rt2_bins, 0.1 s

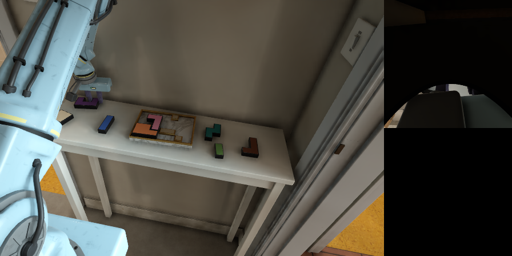R 626 200 868, 13 3 -99, 20 -98 0, 24. Camera -17 -231 1351, 77 7 -64, 16 -98 9

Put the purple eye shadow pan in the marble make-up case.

0 128 128 131 128 128 127 181
